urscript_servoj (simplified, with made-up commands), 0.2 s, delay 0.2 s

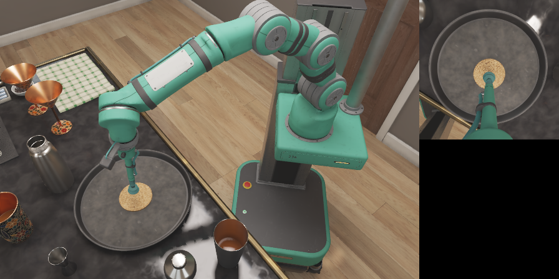R joints 53 26 24 62 -21 75 101, 454 -529 54, 4 -6 -100, 9 -99 6, 40. Torso joints 538. Camera 930 -230 857, -66 -10 -75, -16 99 0
servoj([0.9299, 0.4615, 0.4128, 1.0745, -0.3715, 1.3170, 1.7563])
rq_move(0)
set_torso([0.538])

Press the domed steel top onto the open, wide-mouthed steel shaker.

servoj([0.8309, 0.2012, 0.4664, 1.3092, -0.2713, 1.0064, 1.9086])
